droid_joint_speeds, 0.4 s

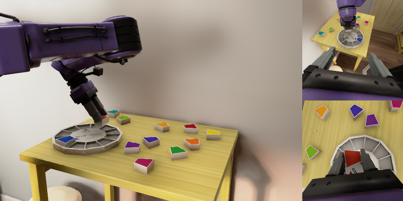R joints 96 46 71 103 29 123 99, 503 -290 85, 4 -51 -86, -100 -9 1, 44. L joints 111 58 71 119 127 45 -68, 448 36 250, 5 -83 -56, -100 1 -10, 94. Torso joints 707. Camera -326 -632 382, 95 19 -27, 20 -98 0

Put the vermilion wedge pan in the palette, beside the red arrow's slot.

[-0.12, -0.39, 0.06, -0.55, 0.07, -0.08, -0.04, 0.58, 0.00, 0.00, 0.00, 0.00, 0.00, 0.00, 0.01, 0.00, 0.000]
